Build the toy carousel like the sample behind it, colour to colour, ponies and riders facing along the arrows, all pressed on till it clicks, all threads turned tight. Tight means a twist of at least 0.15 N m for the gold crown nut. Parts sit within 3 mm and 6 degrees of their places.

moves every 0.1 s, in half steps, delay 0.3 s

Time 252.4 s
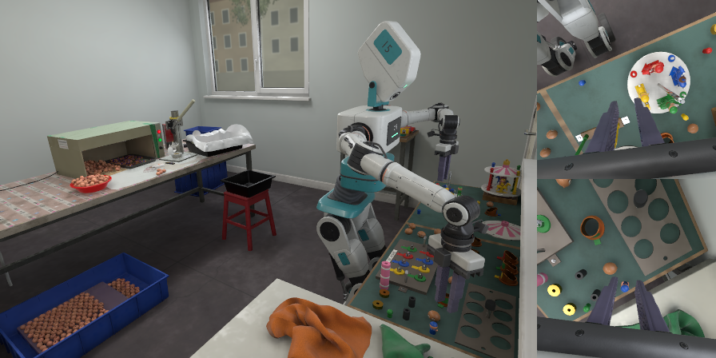C519 R607654425500600501523501403031e569570487 L697636614500600500577500564029e720570685

hold
R487516497500496500500
R473534496500494500500
R467554496500494500500
R473566496500494500500
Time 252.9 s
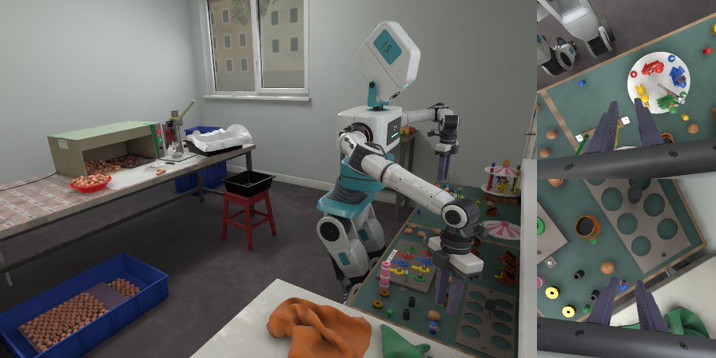C519 R607654424500600500521500402031e568570487 L697636614500600500577500564029e720570685

R483562496
R496546499
R500524500
R500508500
hold
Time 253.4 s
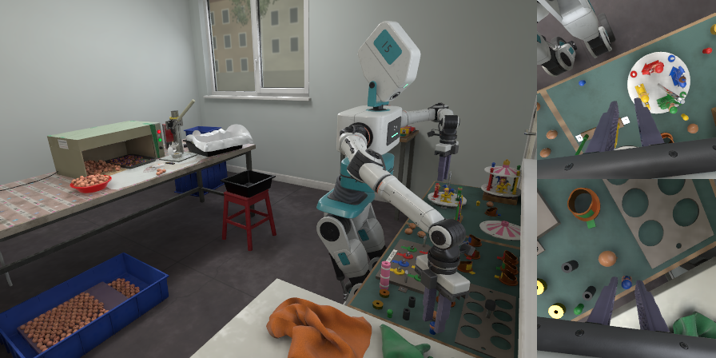C519 R600668423500600500526500403031e568576487 L697636614500600500577500564029e720570685

hold
R500500500500500500469
hold
hold
hold
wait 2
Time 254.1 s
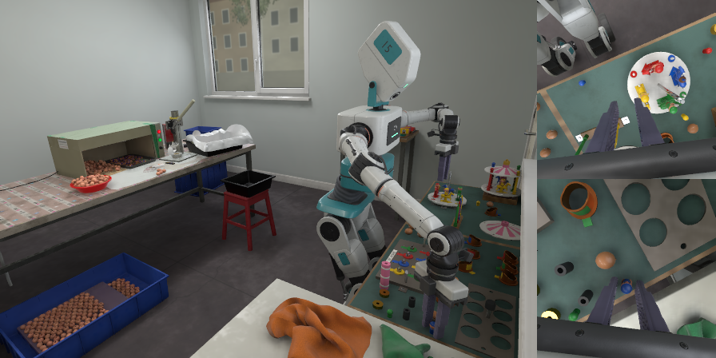C519 R600672423500600500526500403031e569578487 L697636614500600500577500564029e720570685

R500496500
R500480500
R499460502
R500436503
R504418511
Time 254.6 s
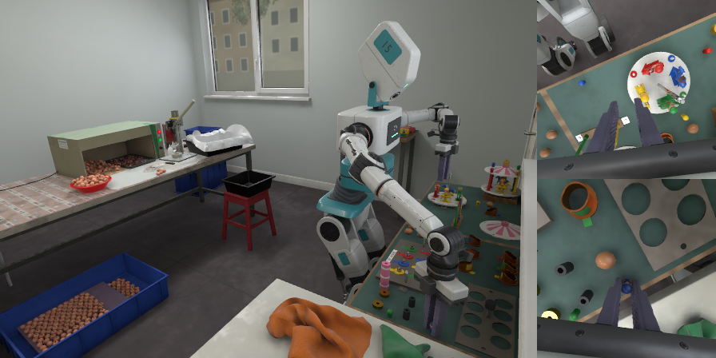C519 R600671423500600500526500403016e569578487 L697636614500600500577500564029e720570685

R514412530
R524420550
R533442571
R539462586
R543476592
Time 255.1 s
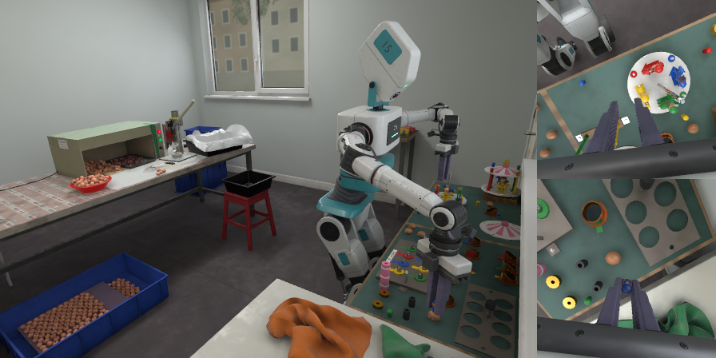C519 R601654426500600500526500403016e561570488 L697637614500600500577500564029e720570685

R545484594e481494508
R544488595e489494504
R545488596e496494502
R544488595
R544488595
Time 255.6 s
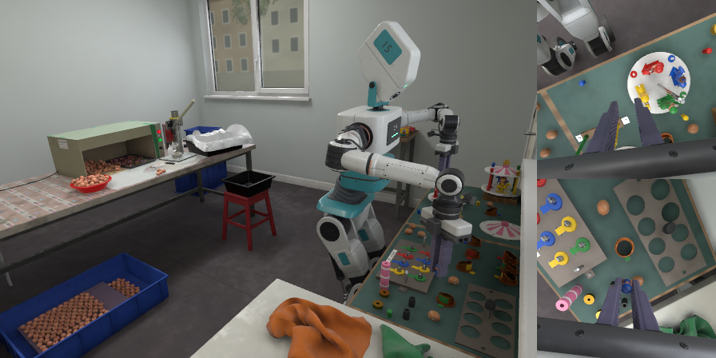C519 R612643448500600499526499403016e550568491 L697637614500600500577500564029e720570685

R544488595
R545488594
R543488589
R538488583e533478494
R529490562
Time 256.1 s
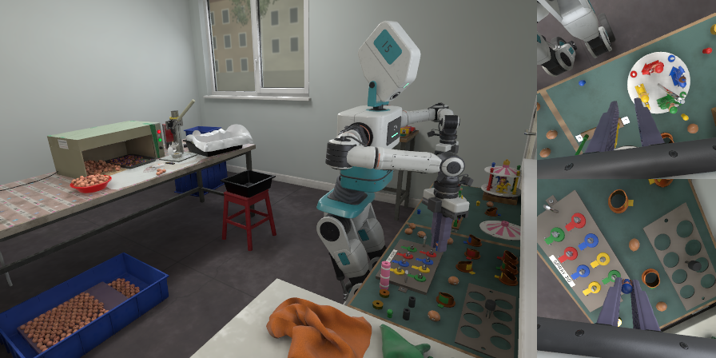C519 R624639474500600499526499403016e551566491 L697637614500600500577500564029e720570685

R520494542
R509498520
hold
hold
hold
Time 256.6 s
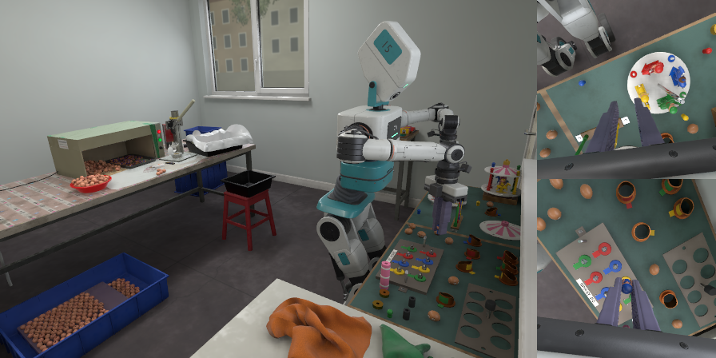C519 R634637493500600500526500403016e559562489 L697637614500600500577500564029e720570685

B500500501
R500500500 B500500507
B499500519
B499500532
R502498501 L500500503 B499500544
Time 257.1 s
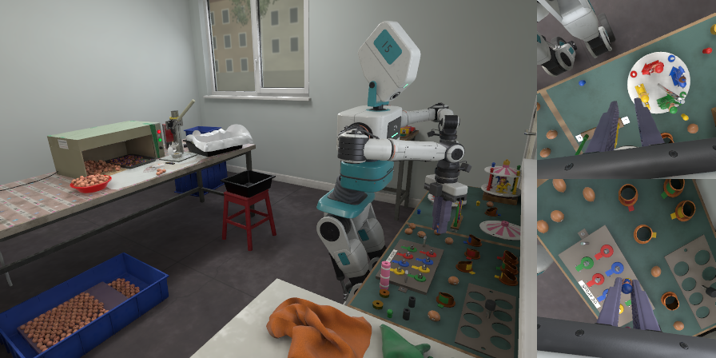C519 R634636494500600500526500403016e559562489 L697636614500600500577500564029e720570686

R503500500 B499500555
R503500500 B498500564
R501500501 B498500570
B498500573
B498500574
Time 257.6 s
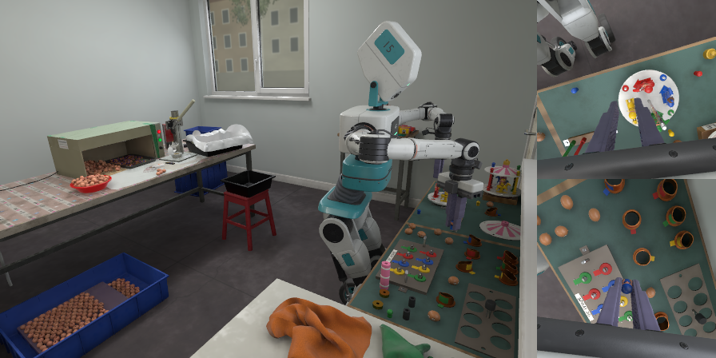C519 R651636499500600500539500408016e577562485 L697636628500600500568500573029e710570701

B497500573
B497500569
B498500562
L500500500 B499499553
B499499543
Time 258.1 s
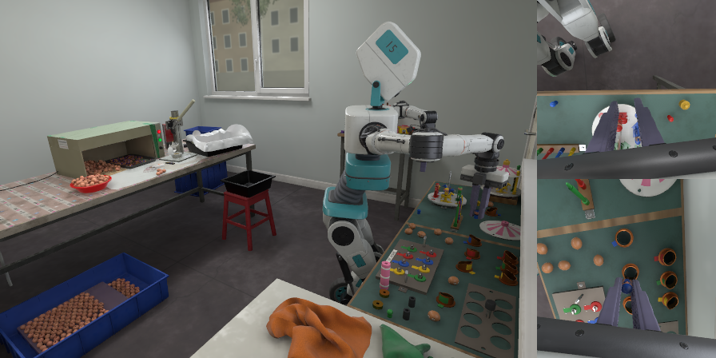C519 R681637518500600500562500422016e614562484 L690636654500600500545500589029e682570729

B499500531
R497500499 B500501518
hold
R499500498 L501500498
hold
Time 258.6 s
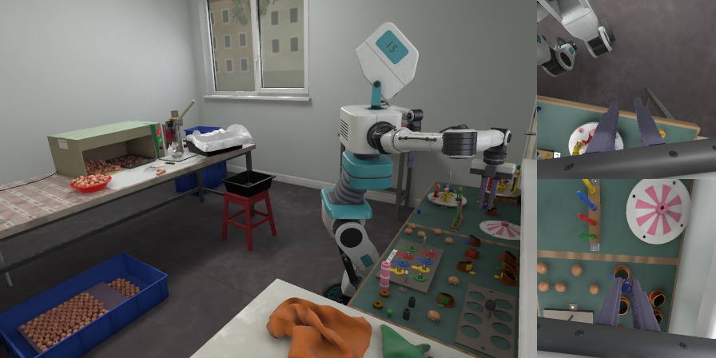C519 R698637535500600500576500435016e639562489 L681636670500600500528500596029e660570742

hold
hold
R507502519500492500500 L507500517
R516502541500482500500 L516502535500498500500
R527502567500470500500 L528504556500494500500
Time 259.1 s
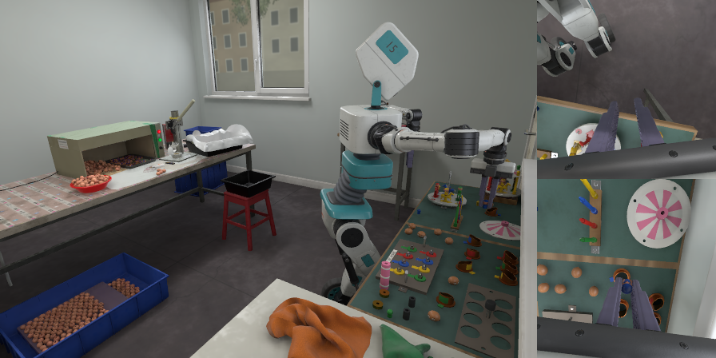C519 R699636536500600500577500436016e640562490 L681636671500600500527500596029e659570743

R535504586500460500500 L535504573500494500500
R538506597500454500500 L540504584500494500500
R540506603502452499500e580482569 L542504590500492500500
R542506603502452499500 L541504586500492500500
R541506601501454498500 L536504577502494499500
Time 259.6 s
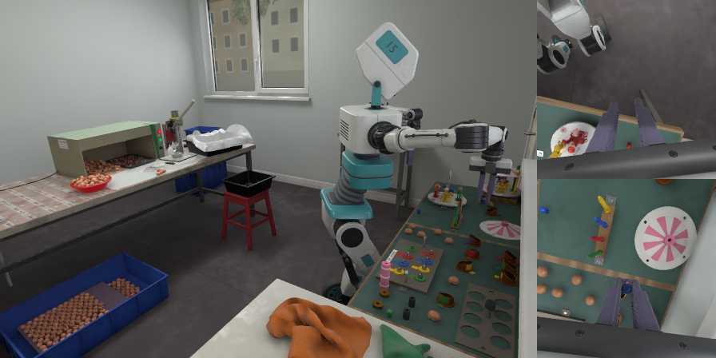C519 R704637550499600500588500453016e652559497 L687637683500600500524500597029e651571748

R539506601501454498500 L529502558501496498500
R542504603501452498500 L520502540
R542504603502452499500 L510500520500498500500
R540506603500454500500e546510595
R537506602499454498500e539508599
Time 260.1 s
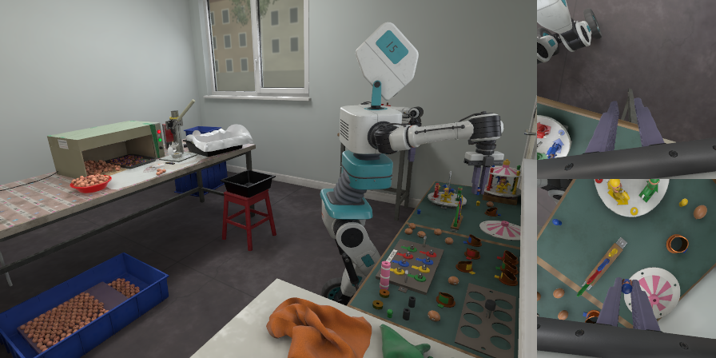C519 R716639577500600500600500497016e673557517 L697638704500600500518500598029e641572753

R531504603501452498500e530510600
R522506606501452498500
R510506607501452498500
R493506606501456498500
R476510600502460499500
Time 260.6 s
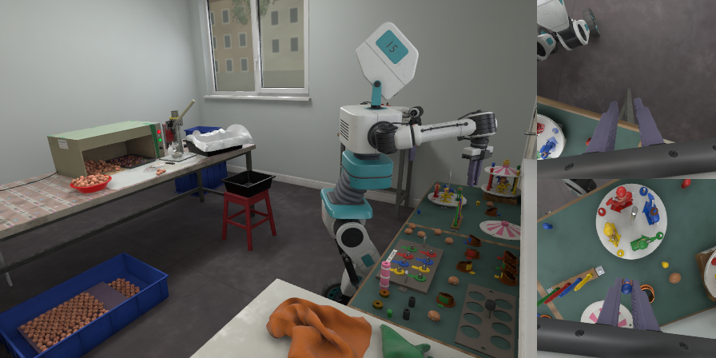C519 R726640606499600500591501541016e686560544 L699638706500600500517500599029e640572754

R470526583500466500500
R473540566499474498500
R482546540502484499500
R492540517502492499500
R499524502
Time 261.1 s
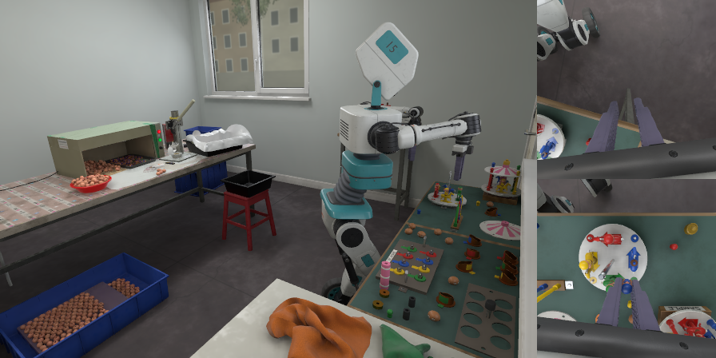C519 R724644633500600500568501573016e688565568 L699638706500600500517500599029e641572754

hold
hold
R500500500
hold
R500504500
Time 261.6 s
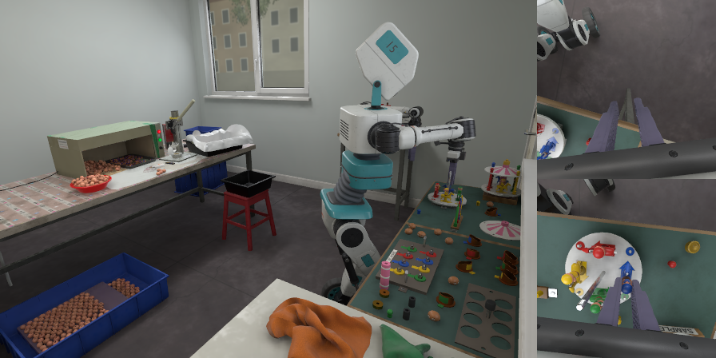C519 R722652639500600500562500578016e688569573 L699638706500600500517500599029e641572754

R502508499
R501514498
R499516498
R500510500
hold
hold
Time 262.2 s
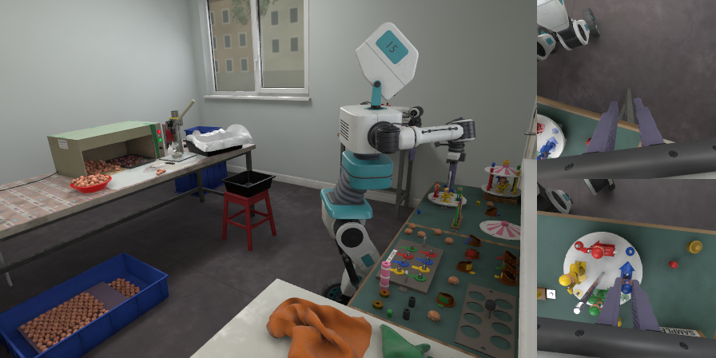C519 R722654638500600500562500578016e688570573 L699638706500600500517500599029e640572754

R500500500
R500502500
R500508500
R500514500
R500520500
R500526500
R499528498
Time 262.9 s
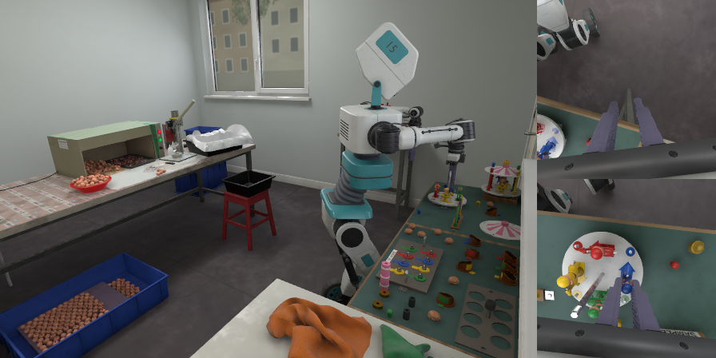C519 R722655638500600500562500578016e688571573 L699638706500600500517500599029e640572754

R499524498 L502502501
R499516498
R499506498
R499498498
R499492498
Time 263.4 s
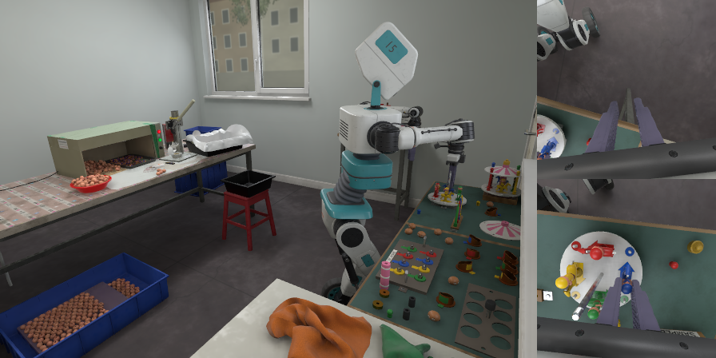C519 R722656639501600501562499578016e688572573 L698638706500600500517500599029e640572754

hold
hold
hold
R500502500500500500512
R500506500
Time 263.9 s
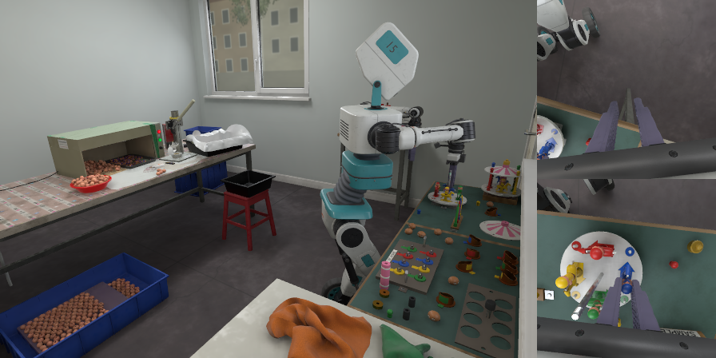C519 R722655638500600500562499578016e688571573 L699638706500600500517500599029e640572754

hold
hold
R498498501
R498492501
R500476500
R499454498
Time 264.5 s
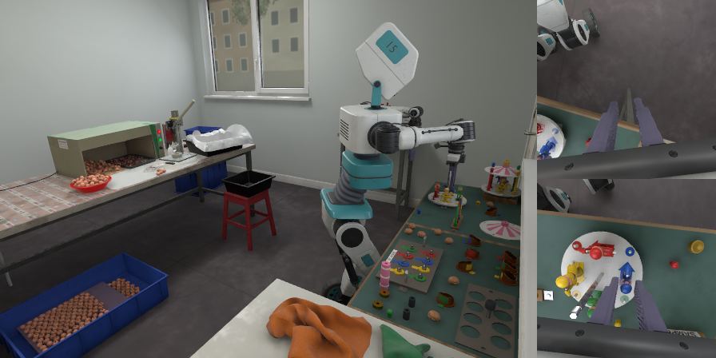C519 R722656638500600501562499578028e688572573 L699638706500600500517500599029e640572754

R499426498
R499406496499502502500
R496396485499514502500
R490404465500530500500
R481442435500556500500e494448429
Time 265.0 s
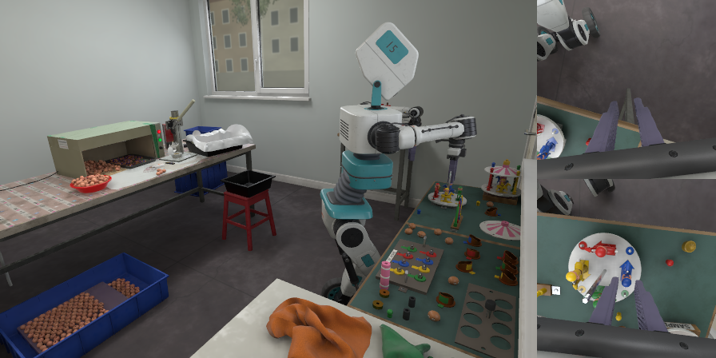C519 R722645638501600500562499578028e688566572 L699638706500600500517500599029e640572754

R476484409500576500500
R473516397501586502500
R471530396501588502500
R471538396499588502500
R471538398499588502500
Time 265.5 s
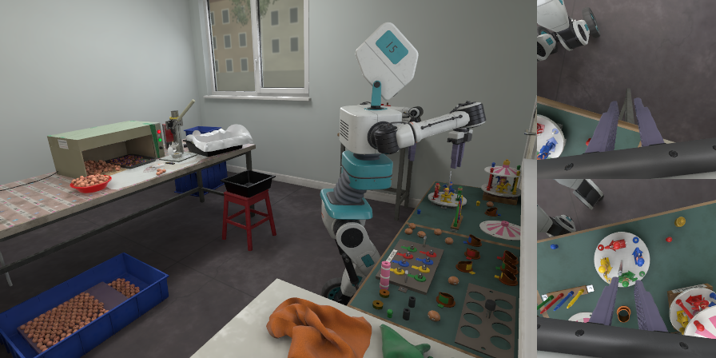C519 R718627625501600500587499549028e686553557 L699638706500600500517501599029e640573754

R472536402499584502500e468492416
R474532410500578500500e466494424
R480524429500562500500
R486518452499542502500
R493510475498522501500
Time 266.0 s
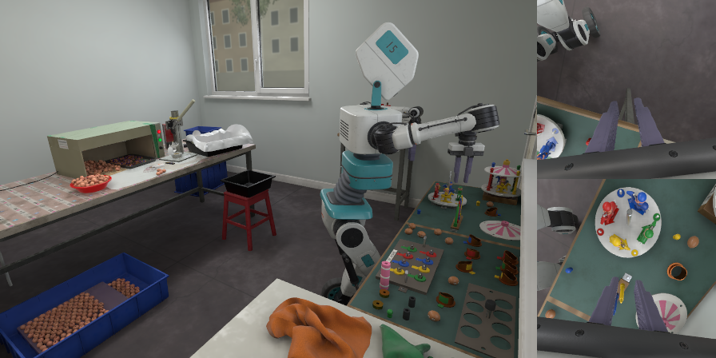C519 R709636597500600500595500469028e679551530 L699638706500600500517501599029e640572754

hold
hold
hold
R500518500501500502495
R500538500
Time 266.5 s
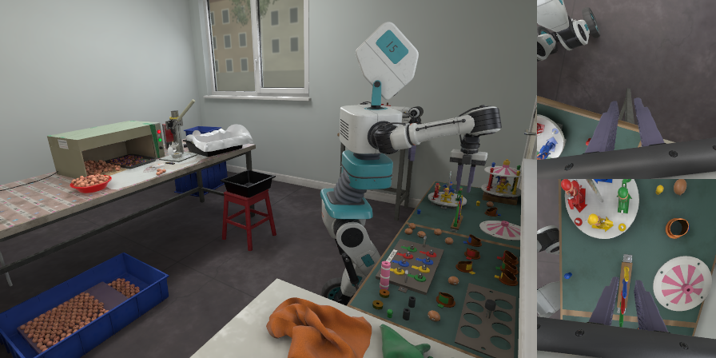C519 R706640586500600500579500439028e674552521 L699638706500600500517500599029e640572754

R500552500500498500500
R500554500
R500550500
R500540500
R500522500
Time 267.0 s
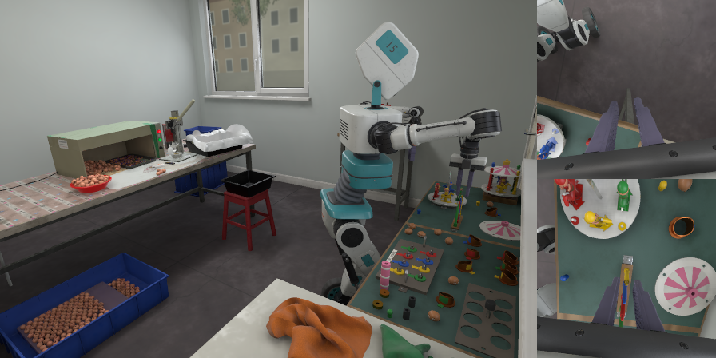C519 R706647586500600500579500439023e676555521 L699638706500600500517500599029e640572754

hold
R500500500
hold
R500500500500500500476
hold
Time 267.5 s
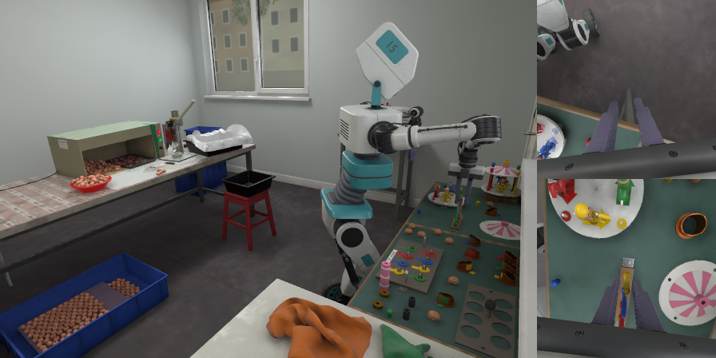C519 R706656586500600500579500439023e677560522 L699638706500600500517500599029e640572754

hold
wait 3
R500498500
R500492500
R500484500
R500476500
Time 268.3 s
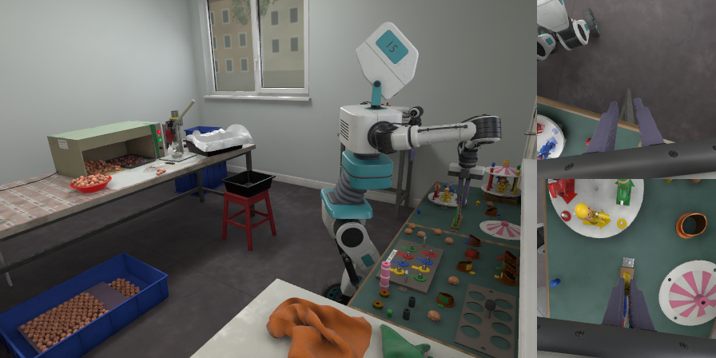C519 R706656586500600500579500439008e677560522 L699638706500600500517500599029e640572754

R500470500e493476498
R500462500e494476500
R504454505e494478502
R510440522
R518432543
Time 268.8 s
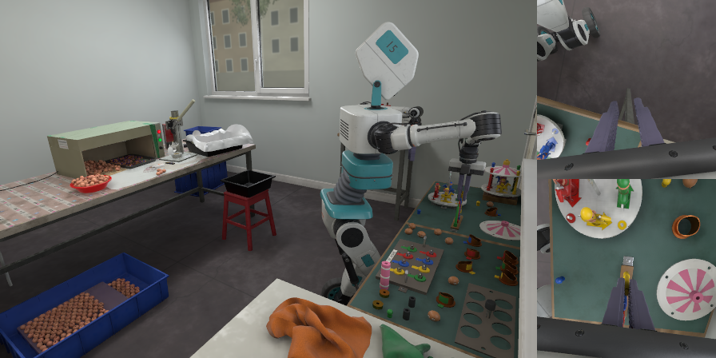C519 R706649586500600500579500439008e676557522 L699638706500600500517500599029e640572754

R529454567
R537490585
R537522585
R530540570
R519546545
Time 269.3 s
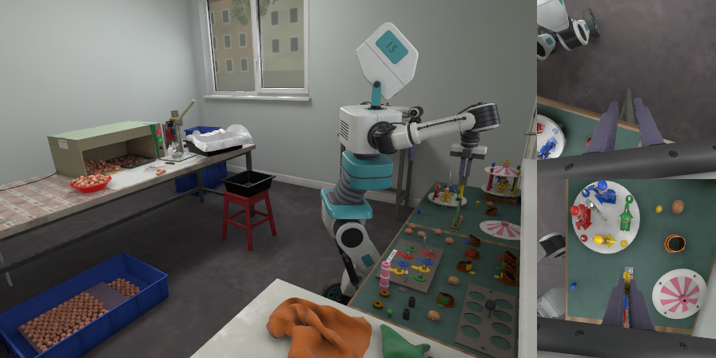C519 R711636597500600500579500439008e678551529 L698638706500600500517500599029e640573754

R510542520
R504524507
hold
hold
R499504496
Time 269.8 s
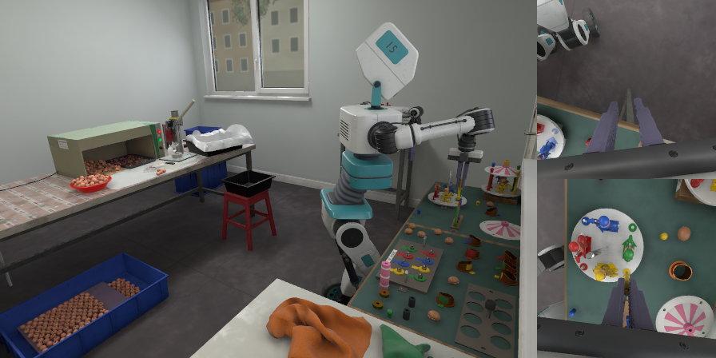C519 R717646610500600500580500439008e685557545 L699638706500600500517500599029e640573754

R496506495501502498500
R497506497
R500506500
R500510500
R500514500
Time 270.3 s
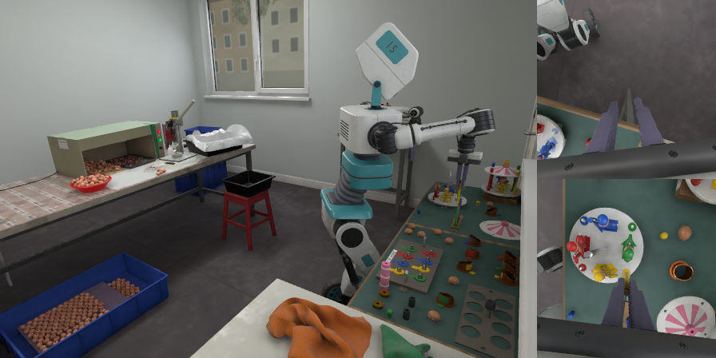C519 R717647610501600501579500439008e685558545 L699638706500600500517500599029e640573754

hold
R500504500
hold
hold
R500508500
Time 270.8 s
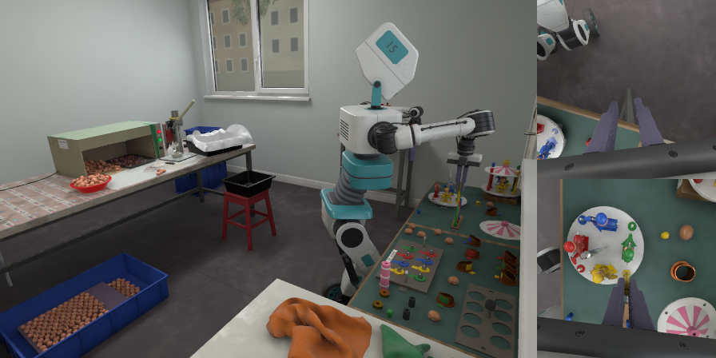C519 R717649610501600501579500439008e686559544 L699638706500600500517500599029e640573754

R500518500
R500524500e502502508
R500526500e502504508
R500528500e503512503
hold
R497518497
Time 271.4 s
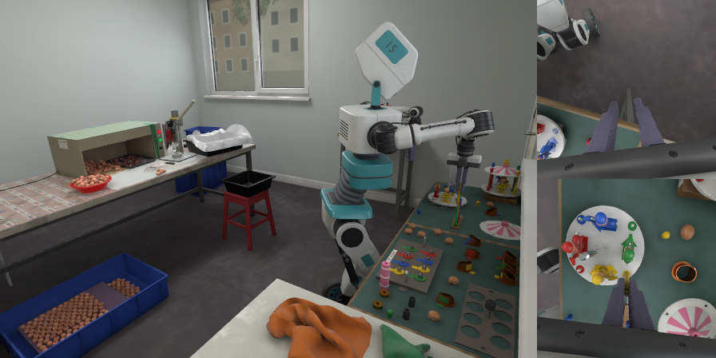C519 R717650610501600501579499439008e686559545 L698638706500600500517500599029e640572754

R497508497
R497500497
R497492497
hold
hold
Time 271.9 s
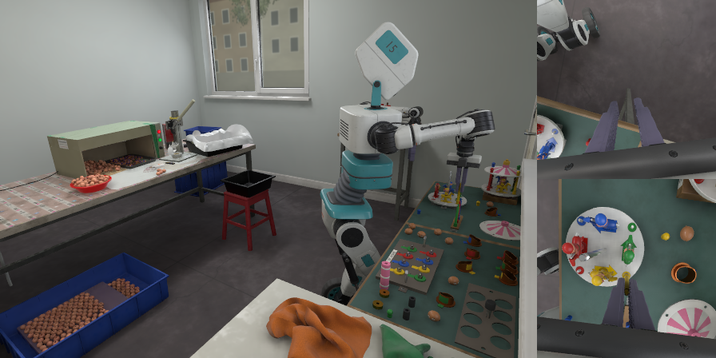C519 R717650610502600501579499439008e686559545 L698638706500600500517500599029e640572754

hold
R499494498
R499492498
R499494498
hold
hold
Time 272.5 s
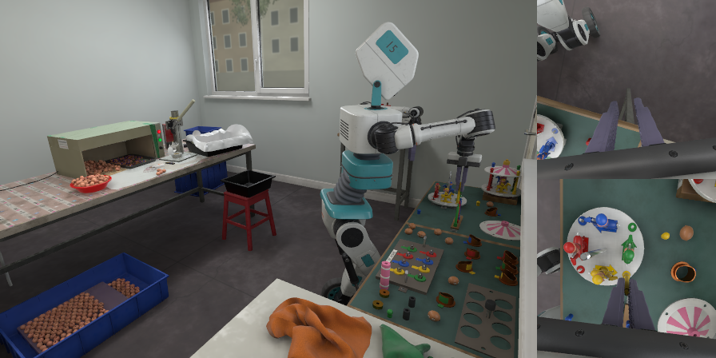C519 R717649610501600501579500439008e686558545 L699638706500600500517500599029e640572754

R499512498
R499524498
R500530500
R500530500
R499532498
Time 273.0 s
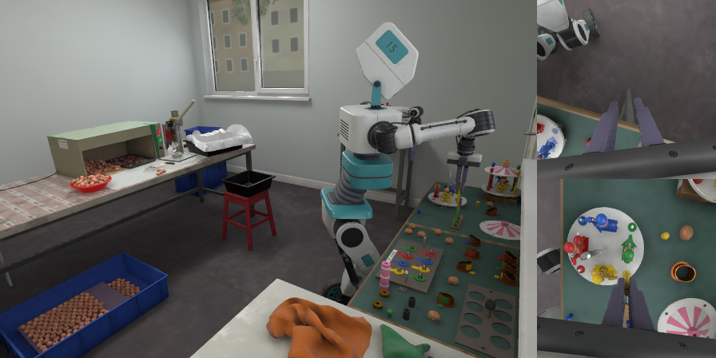C519 R717650610501600501579500439008e686558544 L699638706500600500517500599029e640572754

hold
R497530497
hold
R498528499
R498516499
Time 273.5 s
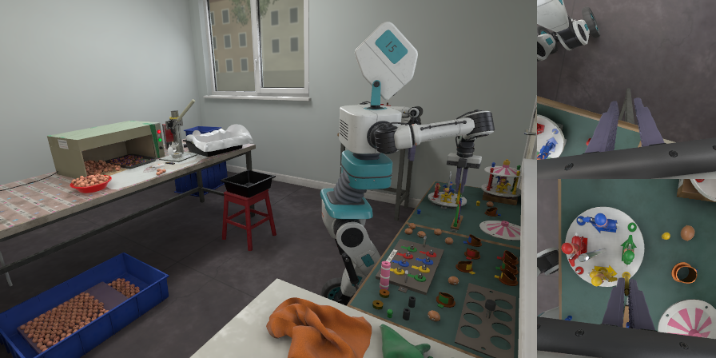C519 R717651610502600501579499439008e686559545 L698638706500600500517500599029e640572754

R498506499
R497496497
R498490499
R498490499
R498494499
hold
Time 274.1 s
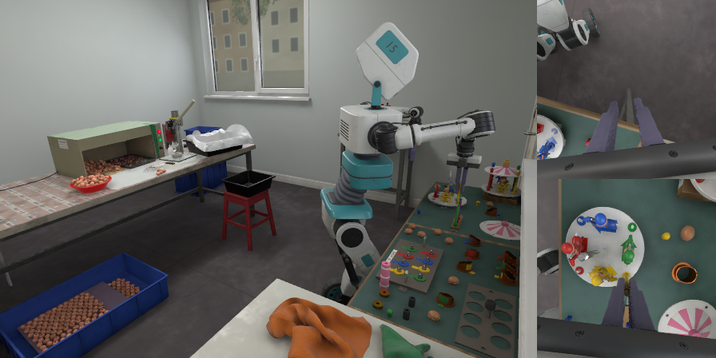C519 R717651610502600502579500439008e686559545 L699638706500600500517500599029e640572754

hold
R499504498499500502515
R499508498
hold
R498502499
R498498501
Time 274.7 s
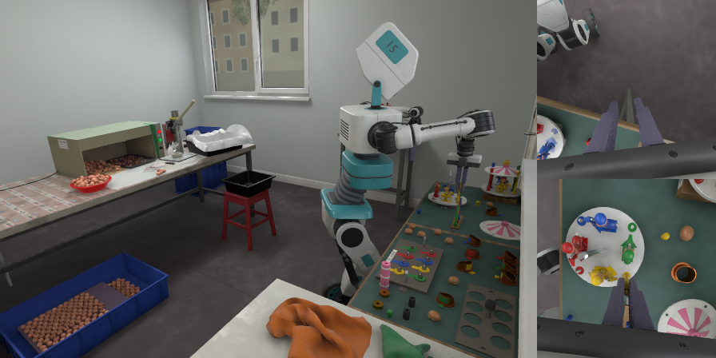C519 R717650610501600501579500439008e686559545 L699638706500600500517500599029e640572754

R500492500
R501474502
R499456498
R495432489500498500500
R486422473500494500500
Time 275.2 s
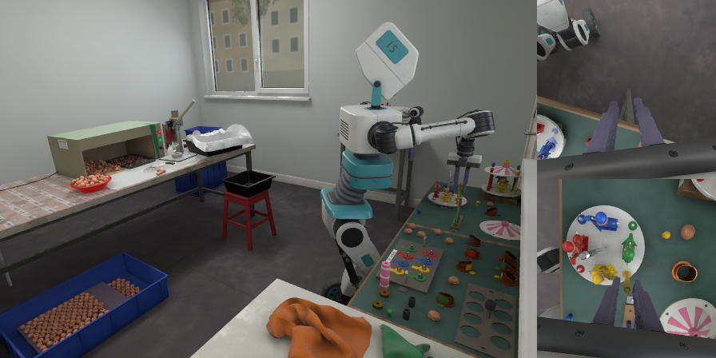C519 R716650610501600501579500439023e686559545 L699638706500600500517500599029e640572754

R469450442500488500500
R455490415498484501500e466486416
R449512400499482502500e457494406
R449518400499480502500
R450518404499480502500
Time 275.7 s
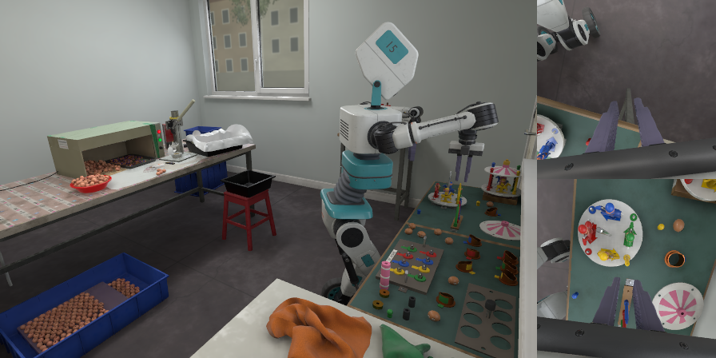C519 R712635601501600501583499444023e681551536 L699638706500600500517501599029e640572754

R452518412499482502500
R462514432498488501500
R474508453498492501500
R489504476
hold
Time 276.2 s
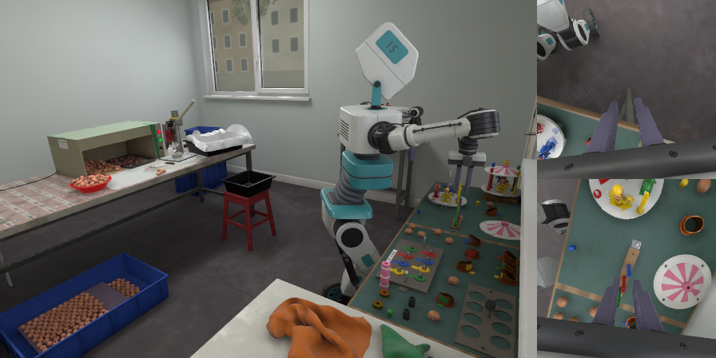C519 R698639576500600501591500459023e667553511 L699638706500600500517501599029e640572754

hold
hold
R499518498
R498538499
R500552500e512516507
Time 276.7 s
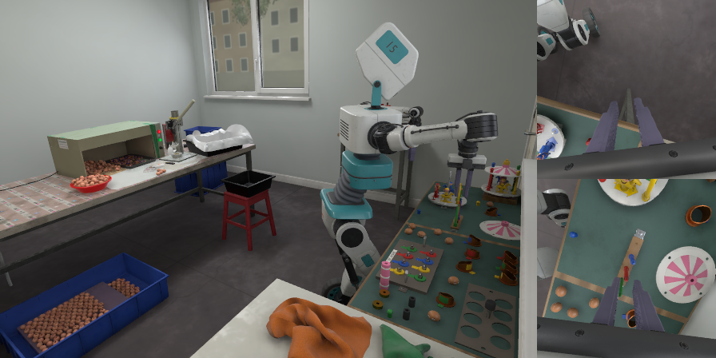C519 R695640571500600500592500461023e663554506 L699638706500600500517500599029e640572754

R500556500e513516509
R500550500
R500540500
R500522500500498500500
hold
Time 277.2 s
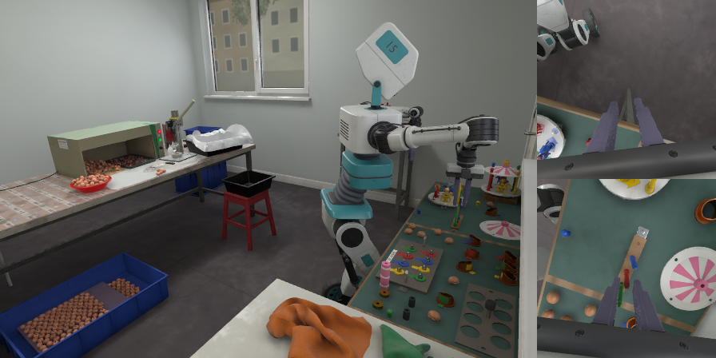C519 R695652571500600500592500461023e665557507 L699638706500600500517500599029e640572754

hold
R500500500500500500477
hold
hold
hold
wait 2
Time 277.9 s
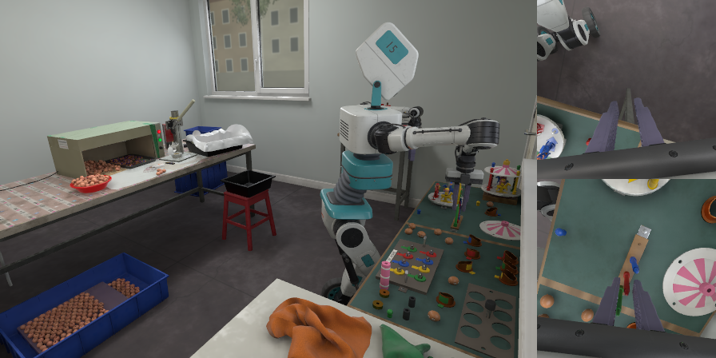C519 R695656571500600500592500462023e666560508 L699638706500600500517500599029e640573754

R500498500
R500492500
R500484500
R500476500
R500470500
R500462500
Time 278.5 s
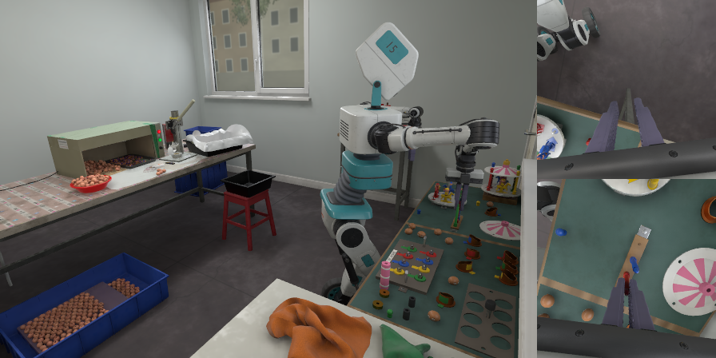C519 R695655571500600500592500462008e666560508 L699638706500600500517500599029e640573754

R500454500
R500434500
R499416504500502500500e485462500
R498408523500504500500e496454516
R499416546500506500500e511454532
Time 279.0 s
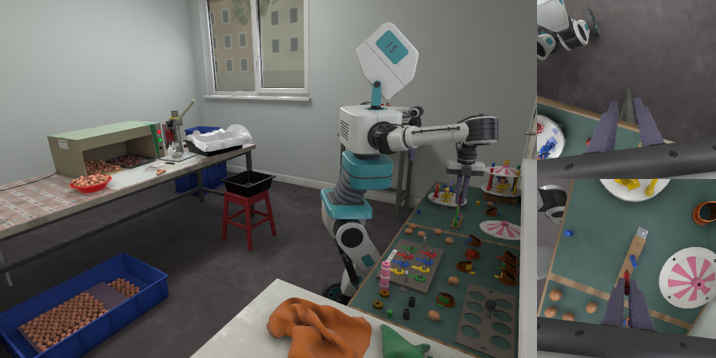C519 R695646571500600500592500462008e664556507 L699638706500600500517500599029e640573754

R500448575499510502500e535462557
R500484596501512502500e551472577
R498510604500514500500
R498520604502514499500
R498524604502514499500
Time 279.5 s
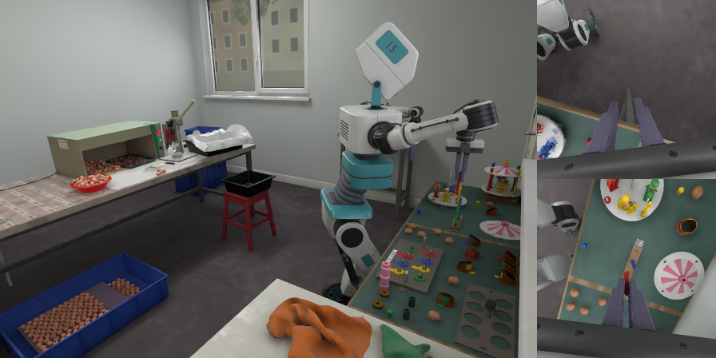C519 R695625581500600500590500457008e665545513 L698638706500600500517500599029e640572754

R499526600502514499500
R500532594501514498500
R499540584501512498500
R500552566502510499500e519520567
R501560548502506499500
